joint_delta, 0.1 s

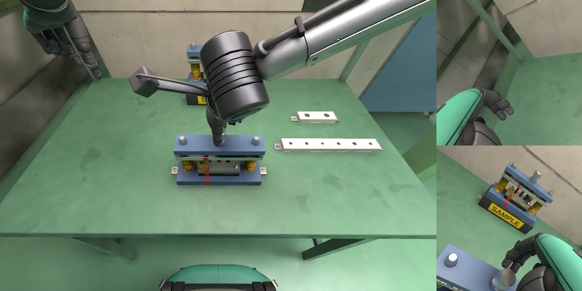R joints 140 22 -118 129 76 -68 114, 404 0 175, 2 5 -100, 100 -9 2, 33, tips 15 23 125, 23 71 125, 6 70 125, -10 40 64, -22 40 57. L joints 143 53 -124 109 -102 89 -87, 522 285 260, -1 1 -100, -71 -71 0, 62, tips 15 -8 124, 23 -85 125, 6 -86 126, -10 -40 66, -21 -39 60. Torso joints 240. Base. Head 0 44. Camera 137 1 465, 62 0 -78, 0 -100 0

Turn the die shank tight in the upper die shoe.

R499493501491509495490491t500506500i500496500m500495500r500500502l501499503 L500500500500500500500501t500501501i500500500m500500500r500500500l500500500 B500500500
